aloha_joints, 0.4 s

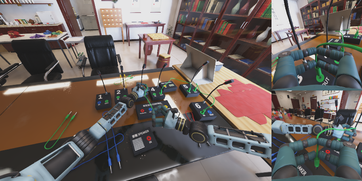R joints 69 78 -108 133 77 17 73, 410 -86 172, 54 83 -14, 84 -54 0, 0, tips 19 -6 109, 19 7 109, -19 8 109, -19 -8 109. L joints 37 0 -42 60 40 -3 66, 683 -80 125, 80 -59 -7, -60 -79 -15, 0, tips 19 5 109, 19 -7 110, -19 -8 110, -19 7 109. Torso joints 652. Base. Head 0 44. Camera 136 -2 597, 72 0 -69, -1 -100 0
[0.639, 0.005, -0.738, 1.052, 0.693, -0.055, 1.144, 0.00, 0.019, 0.005, 0.109, 0.019, -0.007, 0.110, -0.019, -0.008, 0.110, -0.019, 0.007, 0.109, 1.200, 1.361, -1.893, 2.320, 1.338, 0.302, 1.265, 0.00, 0.019, -0.006, 0.109, 0.019, 0.007, 0.109, -0.019, 0.008, 0.109, -0.019, -0.008, 0.109, 0.652, 0.000, 0.000, 0.000, -0.008, 0.760]

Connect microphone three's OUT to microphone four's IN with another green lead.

[0.689, 0.013, -0.854, 0.937, 0.748, 0.057, 1.188, 0.00, 0.019, -0.001, 0.105, 0.019, 0.001, 0.104, -0.019, 0.000, 0.104, -0.019, -0.002, 0.103, 1.201, 1.358, -1.893, 2.315, 1.335, 0.301, 1.272, 0.00, 0.019, -0.003, 0.106, 0.019, 0.002, 0.106, -0.019, 0.002, 0.105, -0.019, -0.002, 0.105, 0.652, 0.000, 0.000, 0.000, -0.008, 0.760]
